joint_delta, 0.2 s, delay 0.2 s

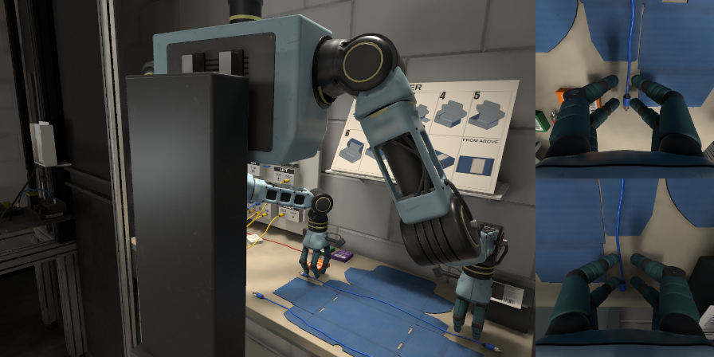R joints -10 27 9 84 28 -79 -3, 343 -438 34, -1 0 -100, 99 -15 -1, 15, tips 19 -16 131, 19 15 131, -19 16 131, -19 -15 131. L joints 23 -6 -52 60 14 -79 40, 396 -27 34, 0 1 -100, -99 14 0, 15, tips 19 16 131, 19 -16 131, -19 -15 131, -19 15 131. Torso joints 934. Base. Camera -488 -395 520, 83 51 -21, 53 -85 2

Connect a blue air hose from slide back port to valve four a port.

R496503505474512530471501t500500500i500500500m500500500r500500500 L507487486459507533497499t500499500i500501500m500500500r500501500 B500500500
